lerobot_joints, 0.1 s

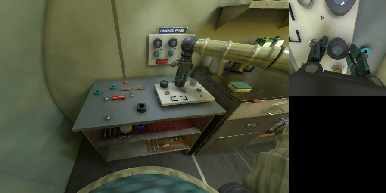R joints 126 59 65 108 -71 -91 -31, 682 -336 82, 0 0 -100, 97 -24 0, 65. Torso joints 399. Base. Head -8 40. Camera 134 -13 437, 76 -11 -64, -14 -99 0
{"j1.pos": 126.3, "j2.pos": 58.9, "j3.pos": 65.1, "j4.pos": 107.6, "j5.pos": -70.6, "j6.pos": -91.3, "j7.pos": -31.0, "grip.pos": 58, "t1.pos": 399.3, "forward.pos": 0.0, "left.pos": 0.0, "turn_left.pos": 0.0, "pan.pos": -7.9, "tilt.pos": 40.1}

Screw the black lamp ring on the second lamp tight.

{"j1.pos": 124.5, "j2.pos": 59.3, "j3.pos": 67.3, "j4.pos": 107.5, "j5.pos": -71.3, "j6.pos": -92.3, "j7.pos": -57.2, "grip.pos": 58, "t1.pos": 399.5, "forward.pos": 0.0, "left.pos": 0.0, "turn_left.pos": 0.0, "pan.pos": -8.0, "tilt.pos": 40.1}
